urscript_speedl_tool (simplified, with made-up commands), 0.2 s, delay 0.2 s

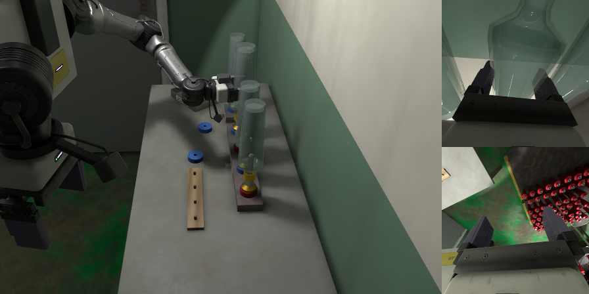R -209 375 382, 0 100 0, -15 0 -99, 94. L 90 630 1210, 97 1 23, -23 0 97, 73. Base. Camera 915, 1 59 81, 100 -2 0

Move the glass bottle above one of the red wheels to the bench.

right: speedl(in_tool([0.000, 0.000, 0.000, 0.00, 0.00, 0.00]), a=5)
right: rq_move(0)
left: speedl(in_tool([-0.105, -0.018, -0.133, 0.31, -0.07, 1.02]), a=5)
left: rq_move(83)
set_base([0.000, 0.000, 0.00])
